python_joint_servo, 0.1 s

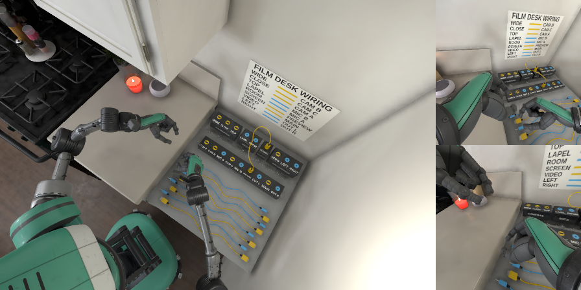R joints 89 22 -63 94 75 -58 60, 541 136 148, -25 63 -74, 93 37 0, 8, tips 15 31 124, 16 64 125, 6 44 74, -10 40 66, -21 39 59. L joints 79 58 -28 112 74 -83 74, 558 199 263, 19 -63 -75, -95 -30 1, 15, tips 15 -26 124, 15 -68 125, 6 -43 74, -10 -40 66, -22 -39 60. Torso joints 169. Base. Camera 436 -116 1028, 29 23 -93, 77 -63 8
right.servo_j([1.556, 0.382, -1.103, 1.642, 1.311, -1.016, 1.046])
right.gripper.move(0.008)
right.move_thumb(0.015, 0.031, 0.124)
right.move_index(0.016, 0.064, 0.125)
right.move_middle(0.006, 0.044, 0.074)
right.move_ring(-0.010, 0.040, 0.066)
right.move_little(-0.021, 0.039, 0.059)
left.servo_j([1.380, 1.005, -0.485, 1.952, 1.290, -1.457, 1.286])
left.gripper.move(0.015)
left.move_thumb(0.015, -0.026, 0.124)
left.move_index(0.015, -0.068, 0.125)
left.move_middle(0.006, -0.043, 0.074)
left.move_ring(-0.010, -0.040, 0.066)
left.move_little(-0.022, -0.039, 0.060)
torso.move(0.169)
base.move(0.000, 0.000, 0.000)

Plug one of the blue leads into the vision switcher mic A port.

right.servo_j([1.502, 0.378, -1.128, 1.576, 1.274, -0.952, 1.002])
right.gripper.move(0.010)
right.move_thumb(0.015, 0.029, 0.124)
left.servo_j([1.381, 1.005, -0.485, 1.951, 1.291, -1.458, 1.285])
left.gripper.move(0.016)
left.move_thumb(0.015, -0.025, 0.125)
left.move_index(0.014, -0.069, 0.125)
left.move_middle(0.006, -0.044, 0.075)
left.move_ring(-0.010, -0.040, 0.065)
left.move_little(-0.021, -0.039, 0.059)
